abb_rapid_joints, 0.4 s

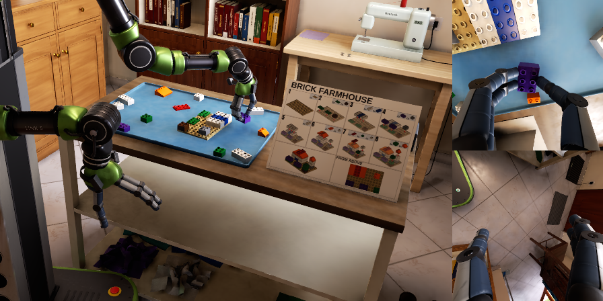R joints 1 -33 129 0 -105 0, 308 -227 122, 52 -2 -86, 86 -3 52, 126, tips 0 -75 146, 12 74 147, -12 74 147. L joints 28 18 70 -17 -50 -152, 565 500 63, 1 -1 -100, 66 75 0, 25, tips 0 21 144, 12 -21 146, -12 -21 146. Torso joints 724. Base. Camera 540 -1130 817, -2 87 -49, 100 6 7
T_ROB_R: MoveAbsJ [1.4,-33.1,129.2,0.0,-104.9,0.4], vmax, fine, tool0;
T_ROB_R: g_MoveTo 126.1;
T_ROB_R: Set_thumb [0.0,-74.9,145.6];
T_ROB_R: Set_index [11.5,73.7,146.7];
T_ROB_R: Set_middle [-11.5,73.7,146.7];
T_ROB_L: MoveAbsJ [27.6,17.8,69.5,-17.0,-50.4,-152.2], vmax, fine, tool0;
T_ROB_L: g_MoveTo 25.1;
T_ROB_L: Set_thumb [0.0,21.4,143.7];
T_ROB_L: Set_index [11.5,-20.8,146.5];
T_ROB_L: Set_middle [-11.5,-20.8,146.3];
Set_torso [724.1];
Set_base [0.0,0.0,0.0];

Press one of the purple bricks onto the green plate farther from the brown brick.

T_ROB_R: MoveAbsJ [1.4,-33.0,129.1,0.0,-105.0,0.4], vmax, fine, tool0;
T_ROB_R: Set_index [11.5,73.6,146.8];
T_ROB_R: Set_middle [-11.5,73.6,146.8];
T_ROB_L: MoveAbsJ [30.4,16.2,74.2,-36.3,-73.8,-109.4], vmax, fine, tool0;
T_ROB_L: g_MoveTo 10.5;
T_ROB_L: Set_thumb [0.0,-5.1,131.2];
T_ROB_L: Set_index [11.5,2.6,137.0];
T_ROB_L: Set_middle [-11.5,3.1,136.4];
Set_base [-0.2,0.0,0.0];
